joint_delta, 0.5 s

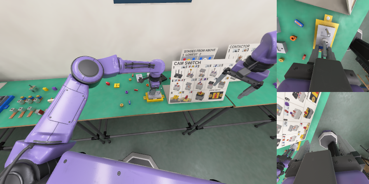R joints 149 60 44 97 77 118 -153, 481 -360 258, 0 0 -100, -64 -76 0, 94. L joints 111 1 55 66 -30 -84 2, 561 -15 77, 0 0 -100, -96 -27 0, 29. Torso joints 725. Base. Camera 126 13 586, 63 10 -77, 16 -99 0

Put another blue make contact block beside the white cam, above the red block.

L491498493500491514495471
